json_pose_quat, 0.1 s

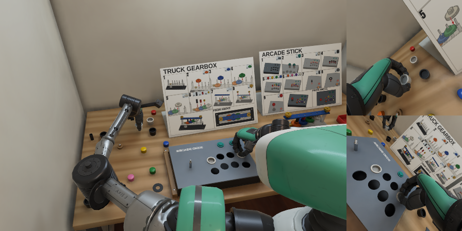R 508 54 65, 5 3 -100, 79 61 6, 8, tips 15 37 123, 24 63 126, 6 57 123, -10 40 66, -22 39 60. L 630 476 57, 0 1 -100, -97 -25 0, 21, tips 15 -29 124, 24 -64 125, 6 -66 125, -10 -42 56, -22 -42 51. Base. Camera -183 212 789, 77 11 -63, 12 -99 -2
{"right": {"position": [0.508, 0.054, 0.065], "rotation": [0.016, 0.442, 0.896, 0.028], "gripper": 0.008, "thumb": [0.015, 0.037, 0.123], "index": [0.024, 0.063, 0.126], "middle": [0.006, 0.057, 0.123], "ring": [-0.010, 0.040, 0.066], "little": [-0.022, 0.039, 0.060]}, "left": {"position": [0.630, 0.476, 0.057], "rotation": [0.001, -0.791, 0.612, 0.003], "gripper": 0.021, "thumb": [0.015, -0.029, 0.124], "index": [0.024, -0.064, 0.125], "middle": [0.006, -0.066, 0.125], "ring": [-0.010, -0.042, 0.056], "little": [-0.022, -0.042, 0.051]}, "base": [0.000, 0.000, 0.000]}

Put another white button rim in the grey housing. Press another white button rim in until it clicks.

{"right": {"position": [0.509, 0.054, 0.065], "rotation": [0.016, 0.442, 0.896, 0.027], "gripper": 0.034, "thumb": [0.015, 0.020, 0.126], "index": [0.024, 0.062, 0.125], "middle": [0.007, 0.078, 0.130], "little": [-0.021, 0.039, 0.060]}, "left": {"position": [0.631, 0.477, 0.056], "rotation": [0.000, -0.791, 0.612, 0.004], "gripper": 0.006, "thumb": [0.017, -0.048, 0.118], "index": [0.023, -0.054, 0.122], "middle": [0.006, -0.056, 0.121], "ring": [-0.011, -0.042, 0.056], "little": [-0.021, -0.042, 0.051]}}
